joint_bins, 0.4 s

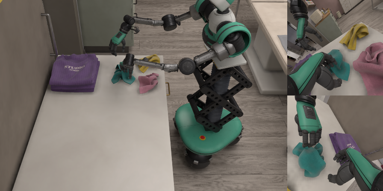R joints 60 19 -31 72 45 -76 -9, 659 -131 928, 0 -1 -100, 85 53 0, 50, tips 15 14 124, 20 79 125, 4 79 126, -13 80 122, -28 82 109. L joints 67 6 -33 44 69 -84 -70, 616 38 872, 0 -6 -100, -3 100 -6, 48, tips 14 -15 124, 22 -79 126, 4 -78 125, -12 -78 122, -27 -80 109. Torso joints 249. Base. Camera 810 1646 2139, -13 -73 -67, -99 17 1

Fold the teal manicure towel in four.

128 128 128 128 128 128 128 132 128 128 128 128 128 128 128 128 128 128 128 128 128 128 128 130 125 127 121 128 128 125 128 128 128 128 127 129 128 128 128 128 128 128 128 128 128 128 128 128 128 128
